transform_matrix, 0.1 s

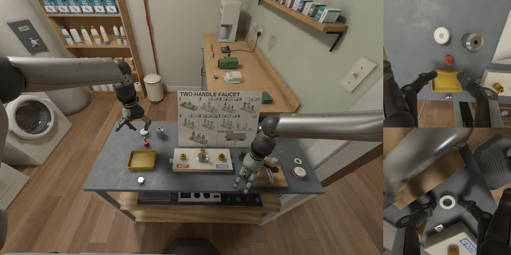R 465 -257 18, 0 0 -100, -86 51 0, 40, tips 0 -30 145, 23 103 129, 0 28 147, -23 102 129. L 626 266 141, 1 0 -100, 0 -100 0, 38, tips 0 29 145, 23 -103 129, 0 -28 147, -23 -103 129. Base. Head 1 47. Camera 133 2 689, 67 1 -74, 2 -100 0
right matrix: -0.506 -0.862 -0.004 0.465 -0.862 0.506 0.002 -0.257 0.000 0.004 -1.000 0.018; gripper: 0.040; thumb: 0.000 -0.030 0.145; index: 0.023 0.103 0.129; middle: 0.000 0.028 0.147; ring: -0.023 0.102 0.129
left matrix: 1.000 0.001 0.010 0.626 0.001 -1.000 -0.004 0.266 0.010 0.004 -1.000 0.141; gripper: 0.038; thumb: 0.000 0.029 0.145; index: 0.023 -0.103 0.129; middle: 0.000 -0.028 0.147; ring: -0.023 -0.103 0.129
base: 0.000 0.000 0.000
head: 0.018 0.827

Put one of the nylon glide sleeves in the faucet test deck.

right matrix: -0.504 -0.864 -0.014 0.463 -0.864 0.504 0.008 -0.258 0.001 0.016 -1.000 0.010; gripper: 0.022; thumb: 0.000 -0.025 0.145; index: 0.023 0.102 0.129; middle: 0.000 0.023 0.147
left matrix: 1.000 0.001 0.010 0.626 0.001 -1.000 -0.003 0.266 0.010 0.003 -1.000 0.141; thumb: 0.000 0.028 0.146; index: 0.023 -0.103 0.130; ring: -0.023 -0.103 0.130
